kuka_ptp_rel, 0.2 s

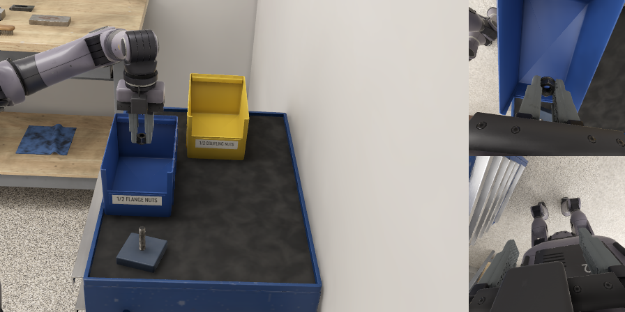R joints 129 0 -78 85 -51 102 -86, 275 50 245, 0 0 -100, 0 -100 0, 94. L joints 135 76 -109 100 -75 112 160, 367 441 155, 1 0 -100, 71 71 1, 20. Torso joints 370. Camera 1236 -267 858, -54 63 -55, 73 68 7

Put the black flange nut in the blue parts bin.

R: PTP_REL {A1 0.02, A2 -0.05, A3 0.00, A4 -0.04, A5 0.00, A6 0.01, A7 0.01}
L: PTP_REL {A1 -2.08, A2 1.86, A3 -0.59, A4 2.69, A5 -1.37, A6 -2.56, A7 0.52}
L: GRIP(0.2)
